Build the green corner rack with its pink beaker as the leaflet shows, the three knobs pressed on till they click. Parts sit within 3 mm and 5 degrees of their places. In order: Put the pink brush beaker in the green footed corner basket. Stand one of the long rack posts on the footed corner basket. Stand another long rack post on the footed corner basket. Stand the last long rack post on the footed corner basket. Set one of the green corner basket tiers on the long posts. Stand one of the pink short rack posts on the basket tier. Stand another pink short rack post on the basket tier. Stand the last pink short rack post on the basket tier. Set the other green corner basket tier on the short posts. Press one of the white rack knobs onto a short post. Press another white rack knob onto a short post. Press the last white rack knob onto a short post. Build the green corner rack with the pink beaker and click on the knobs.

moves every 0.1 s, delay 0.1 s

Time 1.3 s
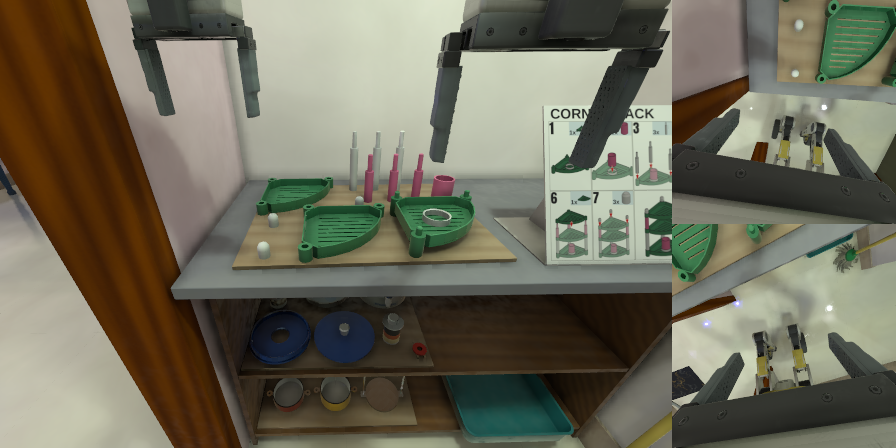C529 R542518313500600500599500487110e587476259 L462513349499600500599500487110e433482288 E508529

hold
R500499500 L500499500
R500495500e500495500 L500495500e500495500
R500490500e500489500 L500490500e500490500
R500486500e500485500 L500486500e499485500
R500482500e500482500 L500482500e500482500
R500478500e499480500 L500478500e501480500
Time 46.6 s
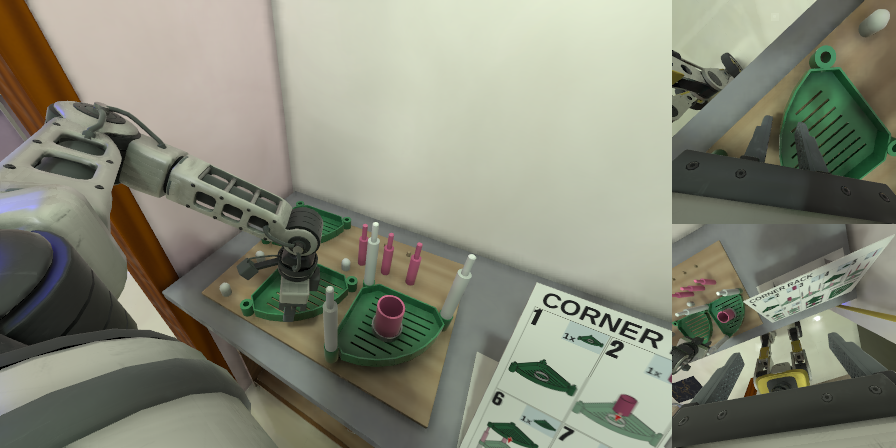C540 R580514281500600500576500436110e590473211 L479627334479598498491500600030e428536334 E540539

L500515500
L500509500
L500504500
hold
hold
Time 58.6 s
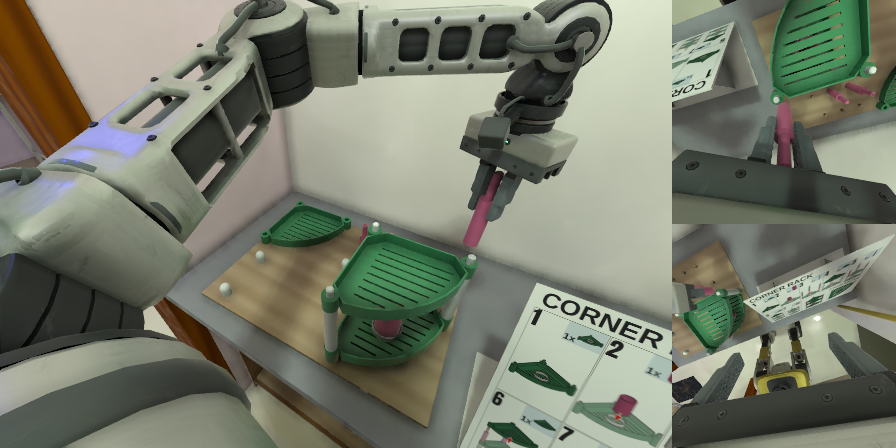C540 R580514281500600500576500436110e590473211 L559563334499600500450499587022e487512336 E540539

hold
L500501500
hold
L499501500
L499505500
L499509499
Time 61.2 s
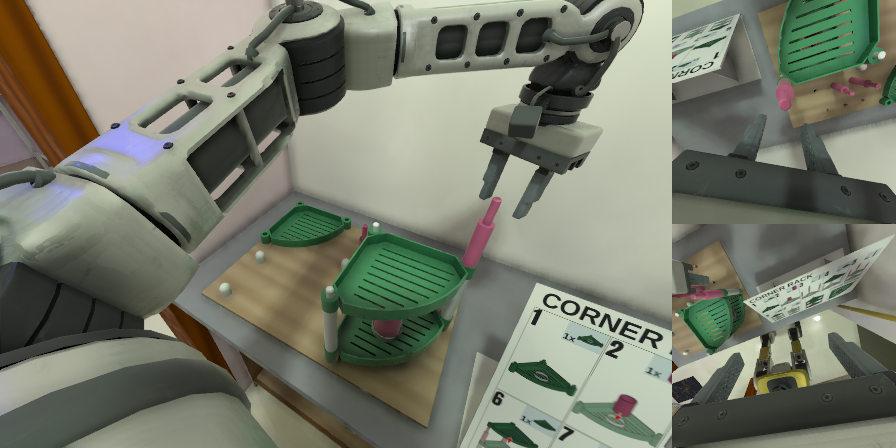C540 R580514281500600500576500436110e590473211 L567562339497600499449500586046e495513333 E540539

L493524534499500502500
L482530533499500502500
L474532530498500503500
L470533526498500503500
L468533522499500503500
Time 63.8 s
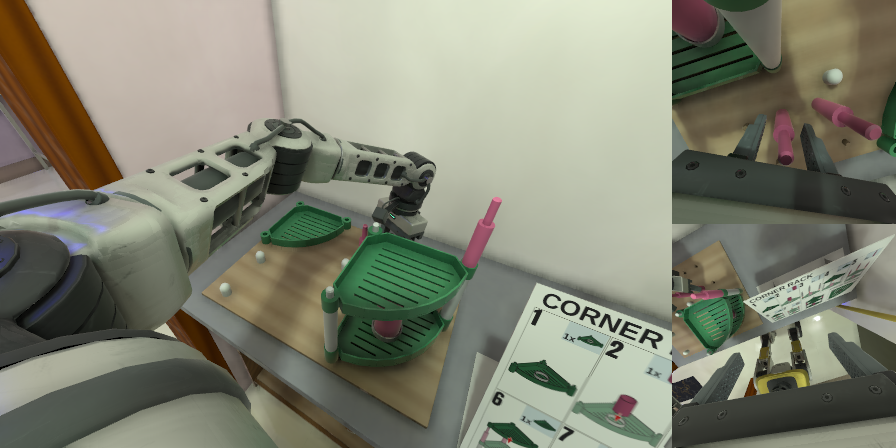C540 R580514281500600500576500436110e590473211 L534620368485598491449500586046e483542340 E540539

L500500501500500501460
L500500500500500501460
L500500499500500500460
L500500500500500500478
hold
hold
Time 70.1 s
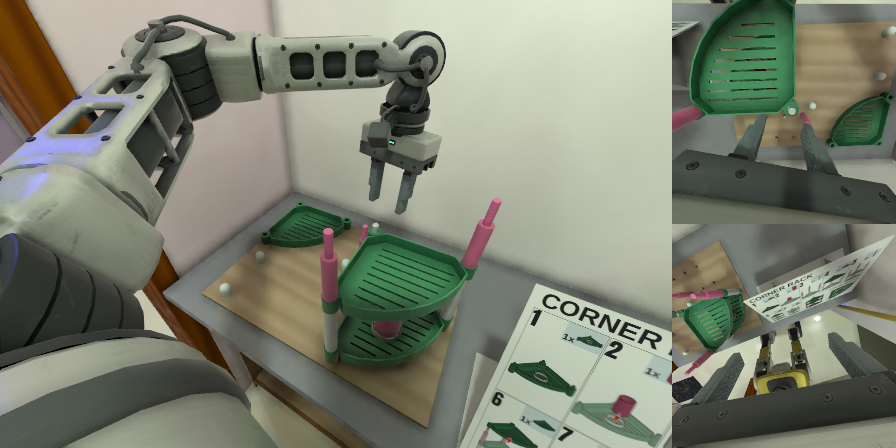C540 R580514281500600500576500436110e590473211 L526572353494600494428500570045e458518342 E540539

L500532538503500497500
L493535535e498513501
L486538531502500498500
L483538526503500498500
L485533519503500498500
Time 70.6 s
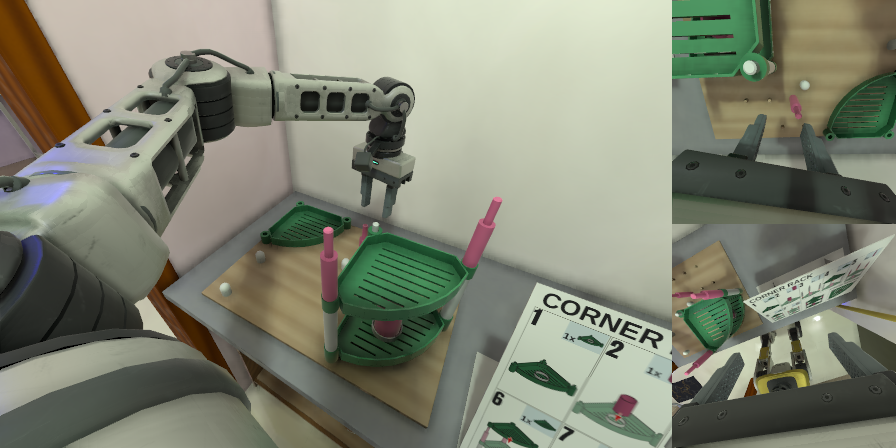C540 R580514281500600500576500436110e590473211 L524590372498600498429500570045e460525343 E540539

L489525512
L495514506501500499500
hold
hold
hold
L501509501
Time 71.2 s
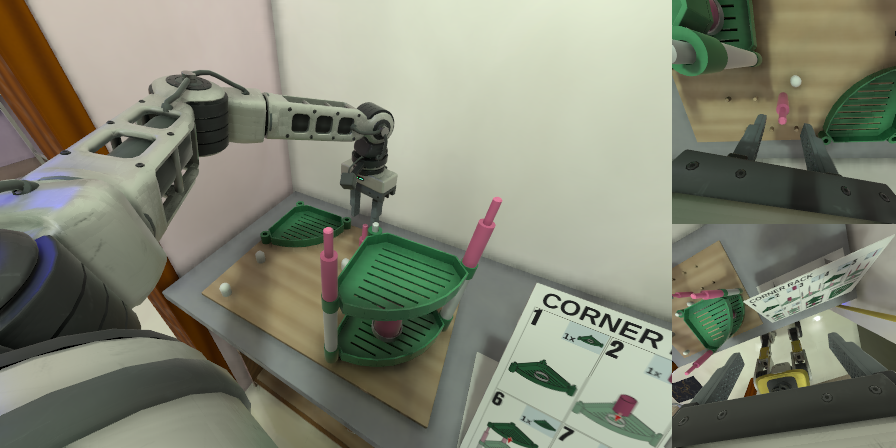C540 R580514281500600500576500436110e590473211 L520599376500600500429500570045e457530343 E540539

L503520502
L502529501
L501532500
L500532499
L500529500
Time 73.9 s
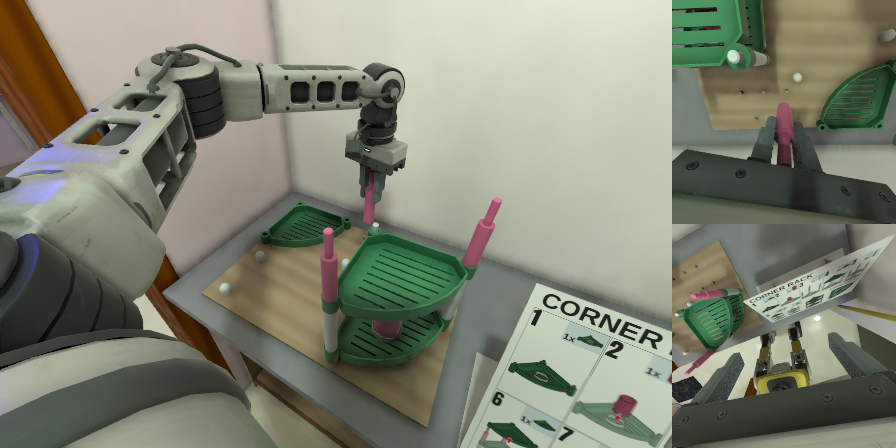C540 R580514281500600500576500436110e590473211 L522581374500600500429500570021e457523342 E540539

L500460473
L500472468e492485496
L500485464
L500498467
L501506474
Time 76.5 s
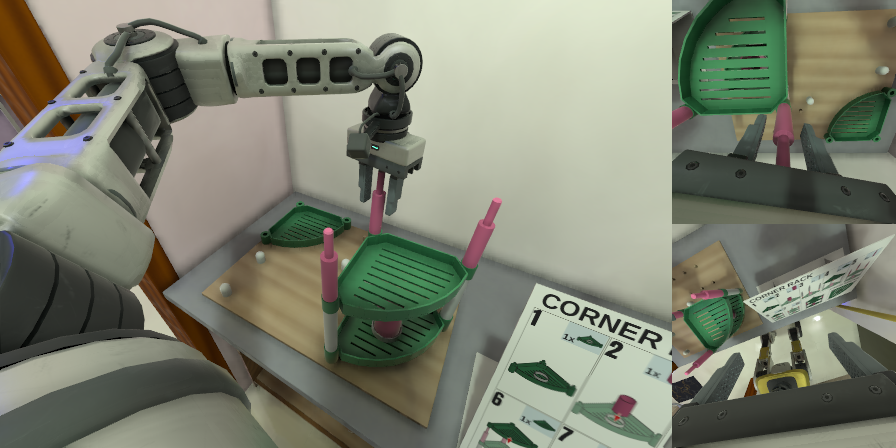C540 R580514281500600500576500436110e590473211 L522571351501600500428500570045e450518341 E540539

L512478512500502500500
L517488523500504500500
L519499533500504500500
L513513538500504500485
L502526539501505500500
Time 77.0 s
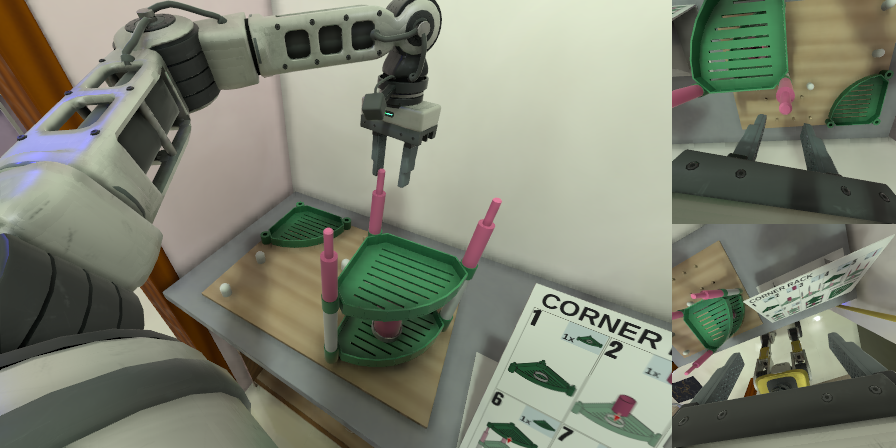C540 R580514281500600500576500436110e590473211 L528563361501600500432500573045e459516341 E540539

L491536536501506500500e504513503
L483541531500506500500
L477543527500505500500
L474543523501505500500
L472543521501505500500
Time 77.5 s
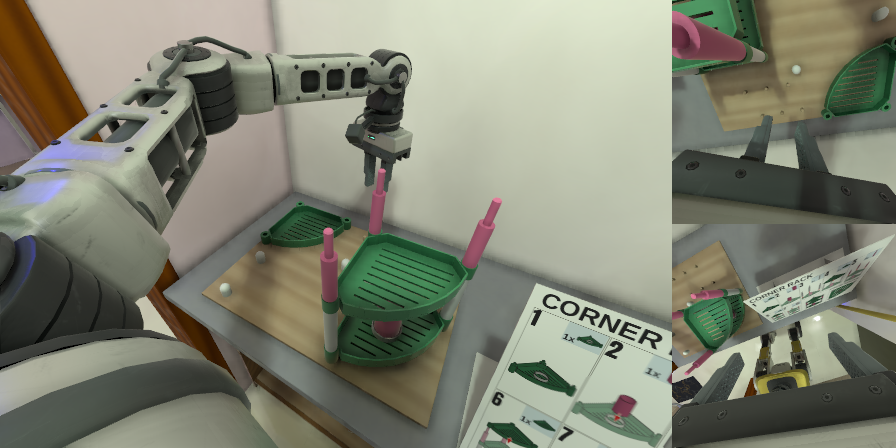C540 R580514281500600500576500436110e590473211 L523581379500600499440501580030e461524343 E540539

L471543518501506500500
L469542516500506500500
L469542515500505500500
L469542515500505500500
L469542514500505500500
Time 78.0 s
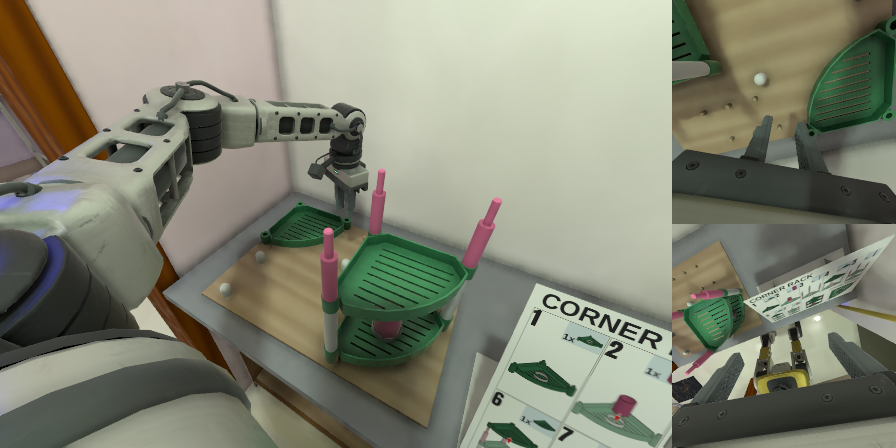C540 R580514281500600500576500436110e590473211 L507605389500600500448500586030e454534343 E540539

L472538513501505500500
L477531511501504500500
L486520507
L494508503500501500500
L499501501
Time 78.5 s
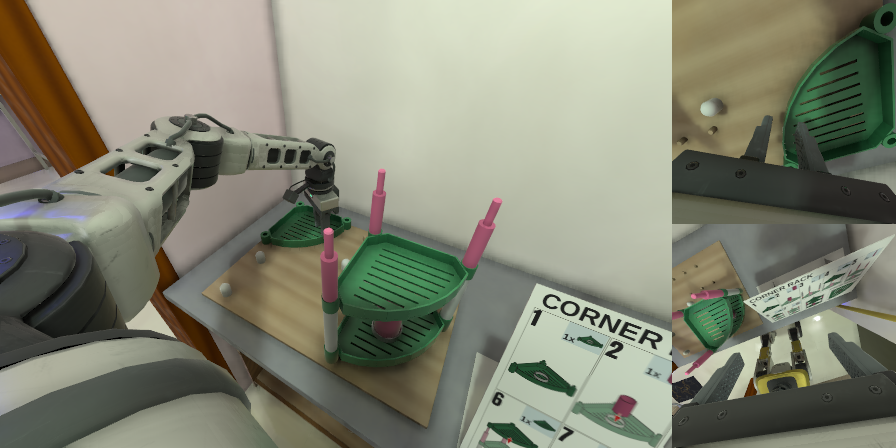C540 R580514281500600500576500436110e590473211 L494623395500600500455500589030e452543342 E540539

hold
hold
L500508501
L500515501
L501519500
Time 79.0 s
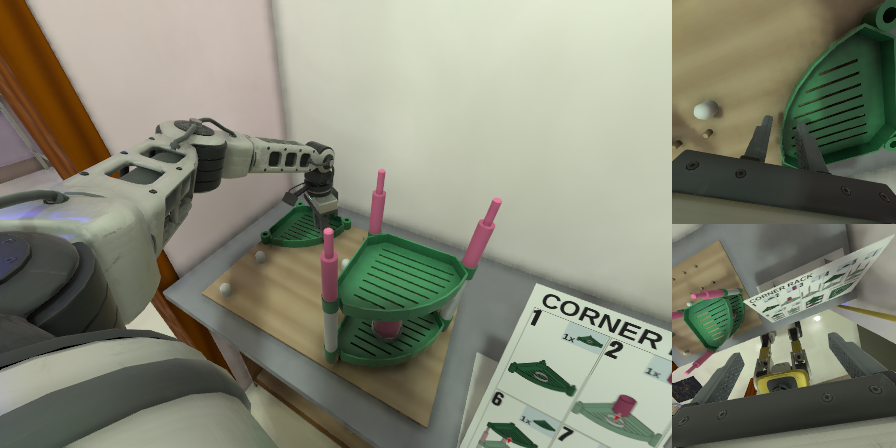C540 R580514281500600500576500436110e590473211 L493626395500600500455500590030e453544342 E540539

L501519500
L500516500
L500510501
L500504501
hold
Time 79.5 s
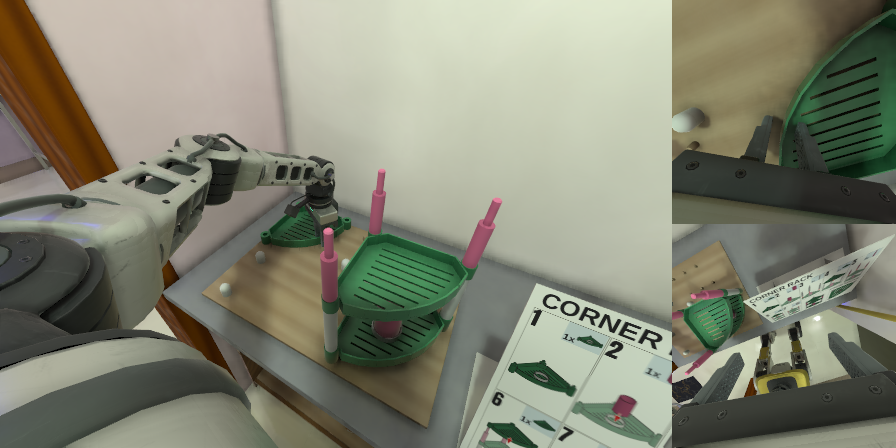C540 R580514281500600500576500436110e590473211 L494634395500600500456500590030e456548341 E540539

hold
L500500500500500500469
hold
hold
hold
hold
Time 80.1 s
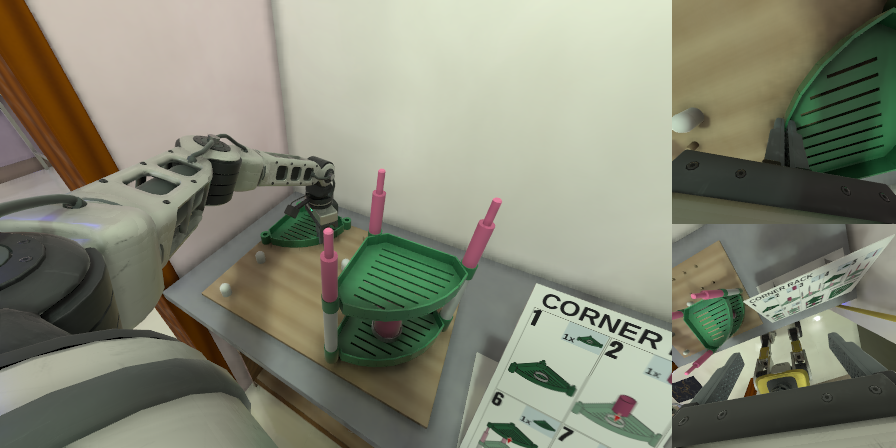C540 R580514281500600500576500436110e590473211 L494634395500600500456500590002e457549341 E540539

hold
L501488498
L502475496
L506462493e485476502
L510454488e484473501
L511450485e483474499
L511451484e485476498
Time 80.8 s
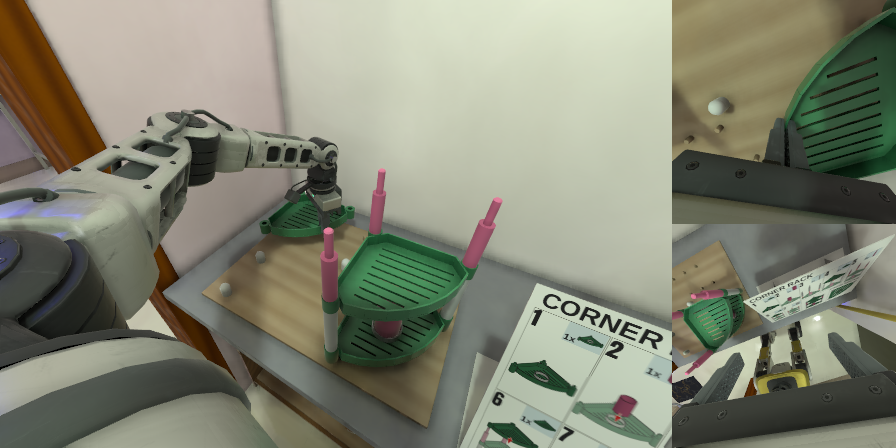C540 R580514281500600500576500436110e590473211 L496619392500600500455500590002e450539342 E540539

L511451483
L512451483
L512451483
L511451482
L511452481
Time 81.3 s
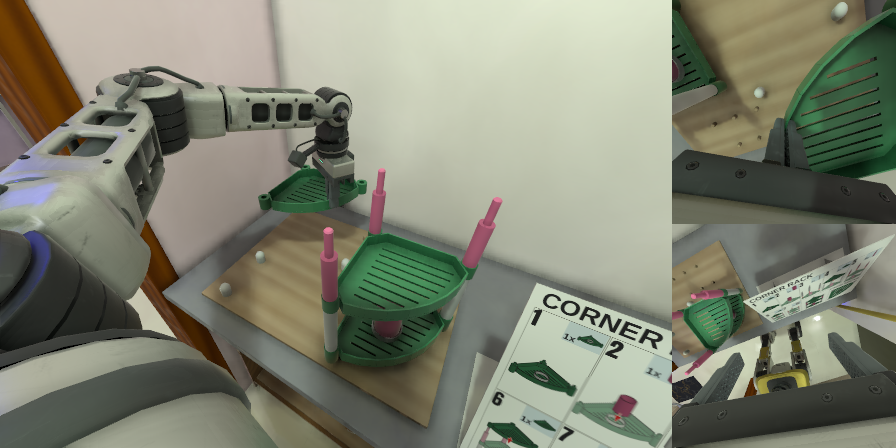C540 R580514281500600500576500436110e590473211 L502592383500600500455500589002e444528341 E540539

L511453480
L512453479
L513453478
L514455476e507480498
L515457473
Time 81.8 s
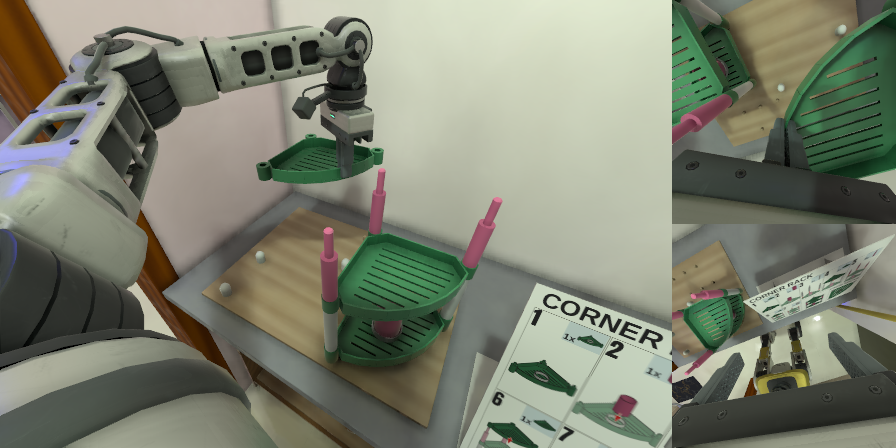C540 R580514281500600500576500436110e590473211 L508566372500600500455500589002e444520340 E540539

L516460470
L518464467
L520471463
L523478459
L525487457
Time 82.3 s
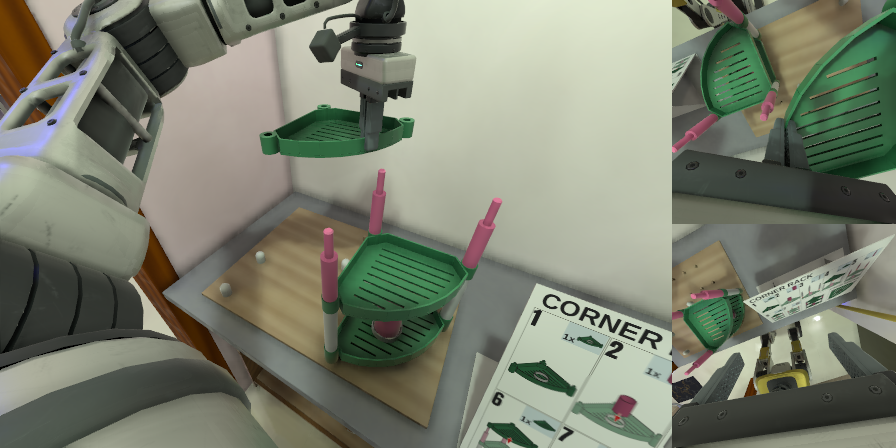C540 R580514281500600500576500436110e590473211 L518546355500600500455500589002e450510339 E540539

L526497456e519488498
L527505456e521490498
L526511458e523493498
L521513466
L516511475
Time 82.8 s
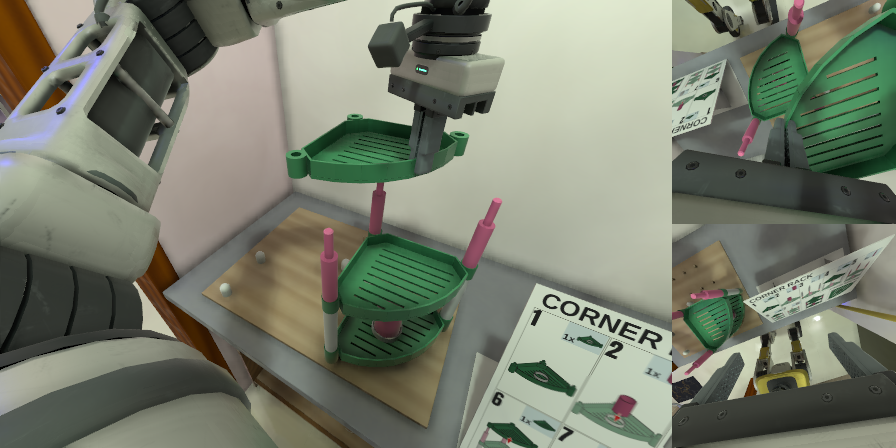C540 R580514281500600500576500436110e590473211 L532545331500600500455500589002e462505338 E540539

L508507487
hold
L500500500
hold
L501500499
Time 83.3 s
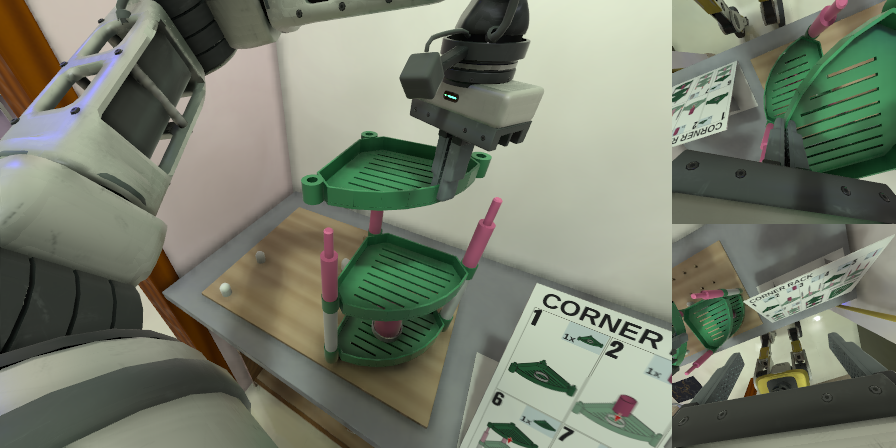C540 R580514281500600500576500436110e590473211 L536548324500600500455500589002e466504337 E540539

L504500491
L508501482
L510502477
L510502477
L507503485
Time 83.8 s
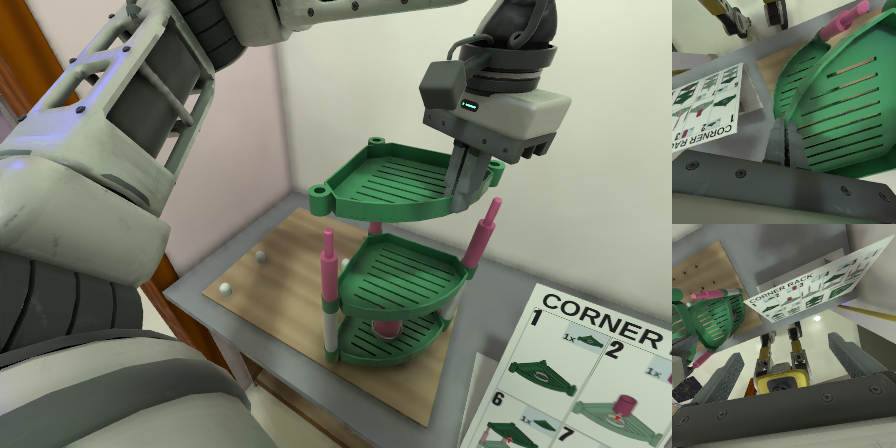C540 R580514281500600500576500436110e590473211 L539549317500600500455500589002e470503337 E540539

L503504494
L501505498
L500506500
L500506500501500501500
L500506500
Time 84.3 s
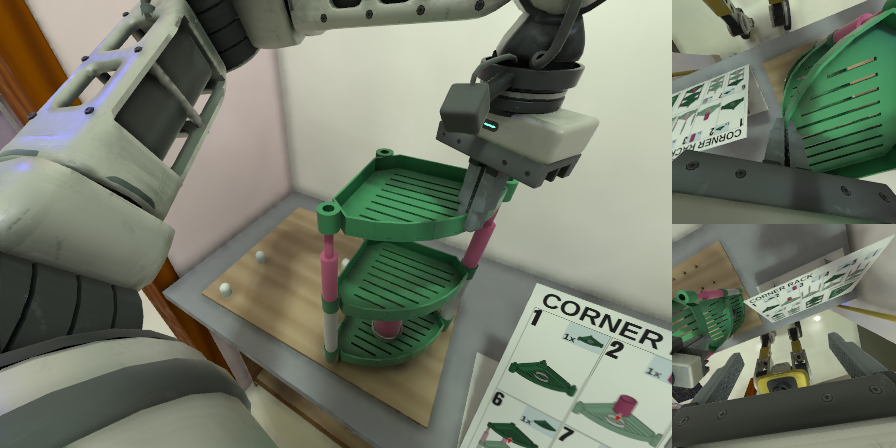C540 R580514281500600500576500436110e590473211 L541551313500600500455500589002e473503336 E540539

L500509500
L500513500
L500517500
L500519500
L499516500
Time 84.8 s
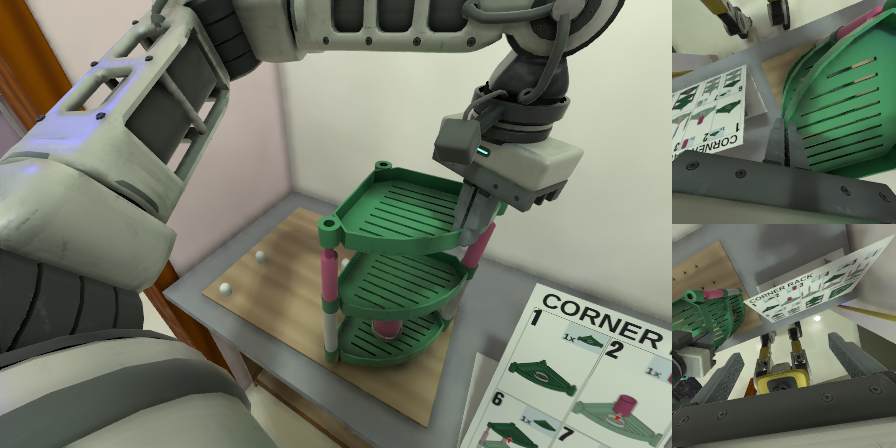C540 R580514281500600500576500436110e590473211 L541558313499600500455499589002e474506337 E540539

L500511500
L500505500
L500501500
hold
hold
L500501500500500500528
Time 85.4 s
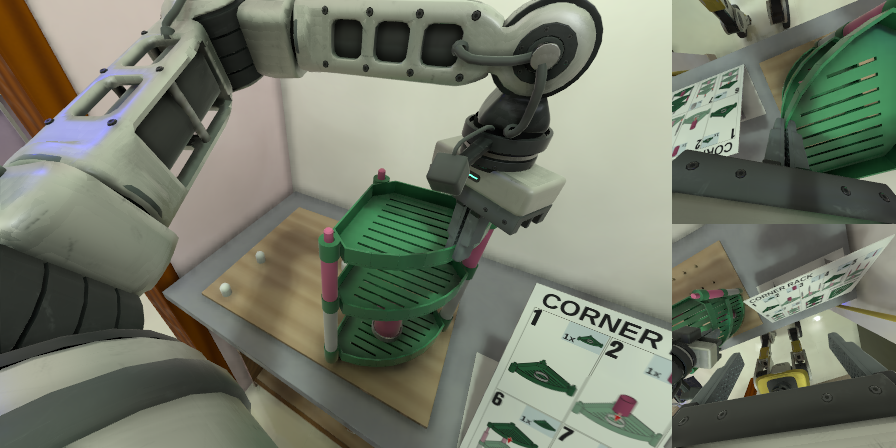C540 R580514281500600500576500436110e590473211 L541563313499600501455499589002e474508338 E540539

hold
hold
hold
L500494500
L500483501
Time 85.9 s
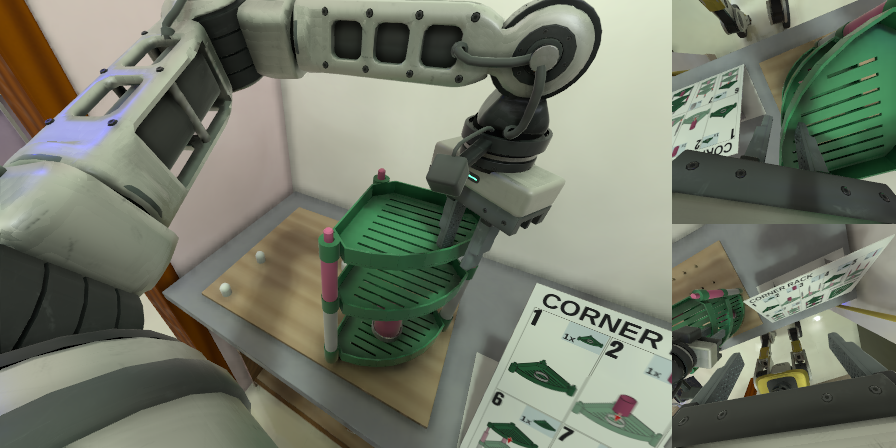C540 R580514281500600500576500436110e590473211 L541563313499600501455499589030e474508338 E540539

L499474506500501499500e495488496
L499472516500503499500
L498474529500504499516
L497478540501504499500
L496483546501504498500
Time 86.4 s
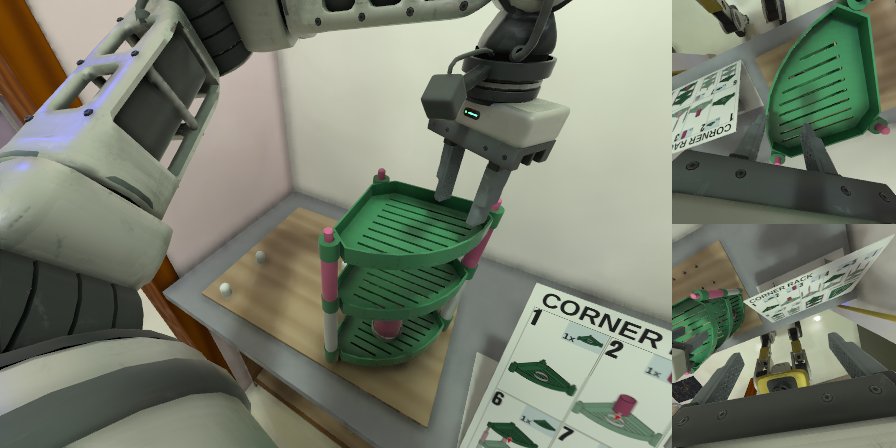C540 R580514281500600500576500436110e590473211 L541549323501600501459500591046e470504337 E540539

L495489549501505498500
L493495550501505498500
L491501550501505498500
L489508548501505499500
L488514547501505499500
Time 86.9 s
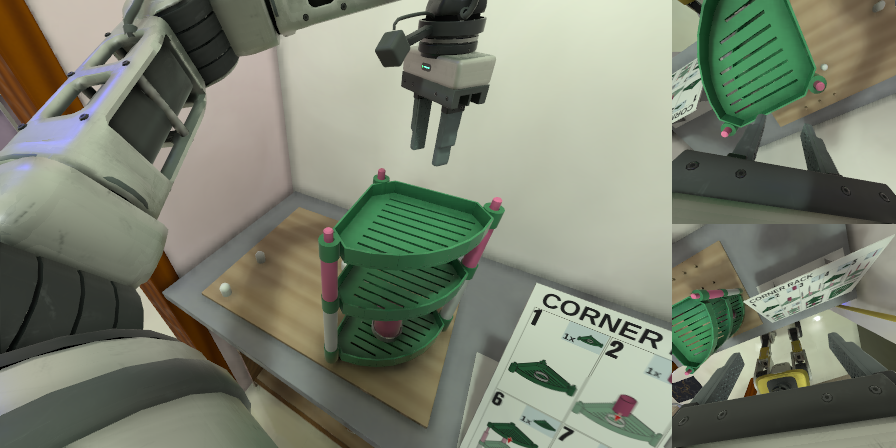C540 R580514281500600500576500436110e590473211 L537546349505600501468500595046e465508339 E540539

L487520544501504498500
L485526540501504498500e487512503
L484532535501505498500
L484536530501505498500
L483541524501505498500
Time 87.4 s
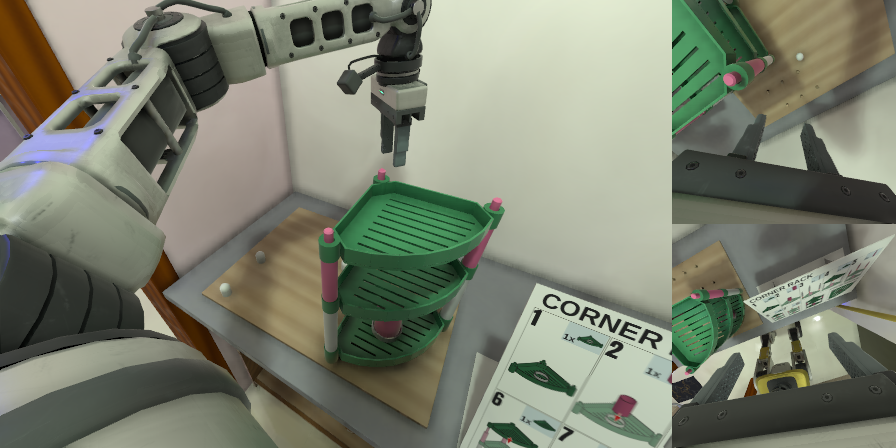C540 R580514281500600500576500436110e590473211 L529560371508600501477500597046e460515341 E540539

L483543519501505498500
L484544514501504498500
L484546509501504498500
L484547505501505498500
L485548501501505498500
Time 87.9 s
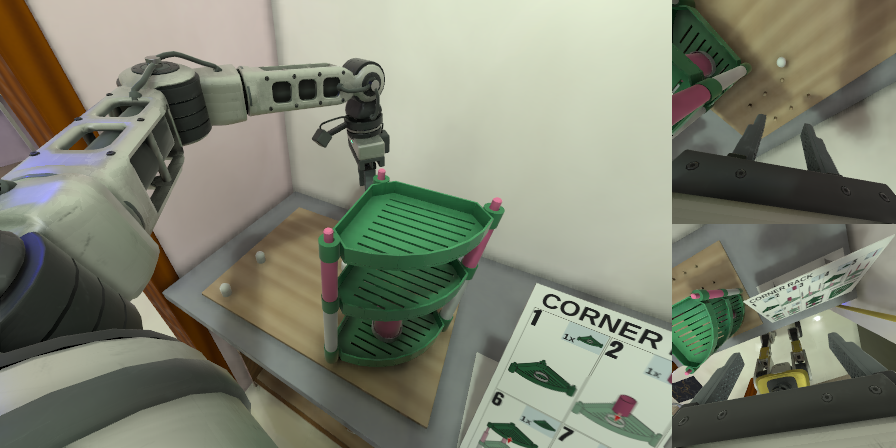C540 R580514281500600500576500436110e590473211 L520584379512599502486500599046e451526342 E540539

L486547498500505498500
L486547494500505498500e488514498
L487547491500504498500
L488547487500504498500
L491542486500504498500
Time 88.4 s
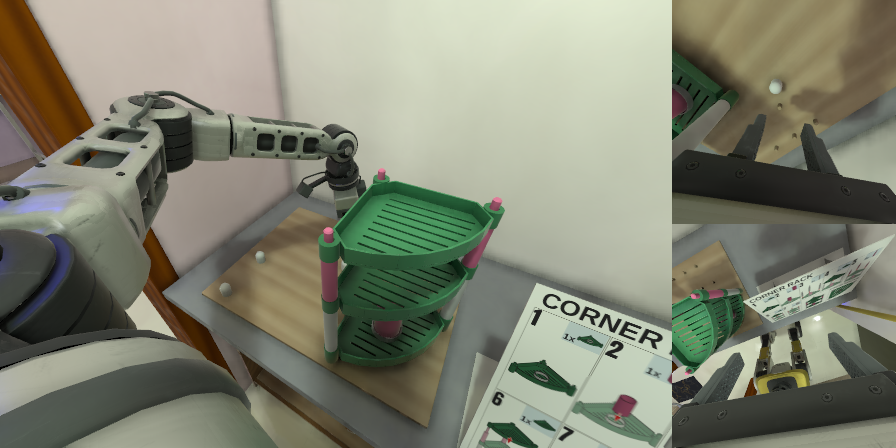C540 R580514281500600500576500436110e590473211 L512611377515599501494500600046e444535341 E540539

L493532487500504499500
L496520490500502499500
L499508495
hold
L500500500
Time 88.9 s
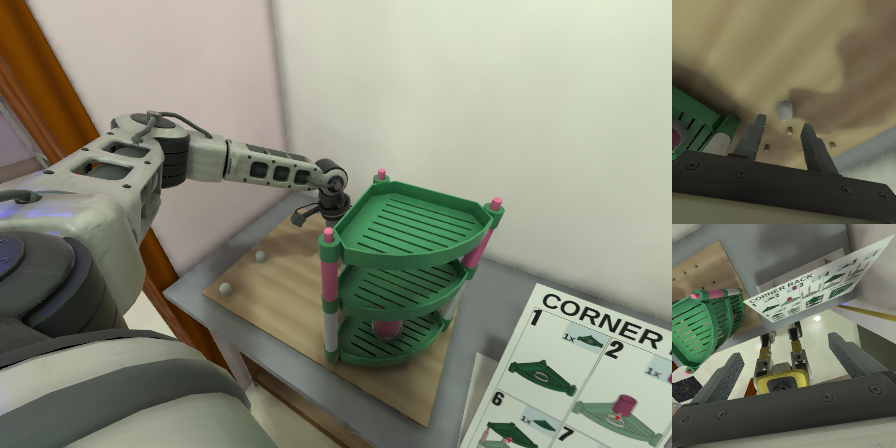C540 R580514281500600500576500436110e590473211 L510623371517598500499500600046e441541340 E540539

L500500500
L501504500
L502511500
L502517500500501500500
L501519501
L500517500
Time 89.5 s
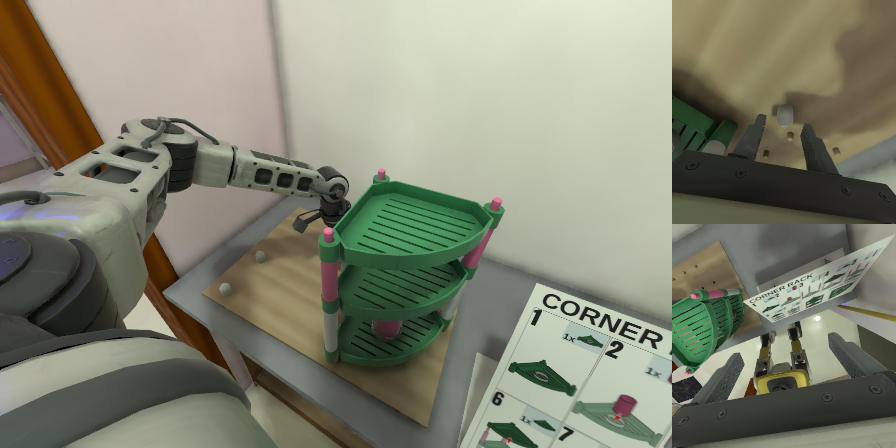C540 R580514281500600500576500436110e590473211 L510628371517598500500500600046e443542340 E540539

L500512500
L500506500
L500502500
hold
L500500500500500500460
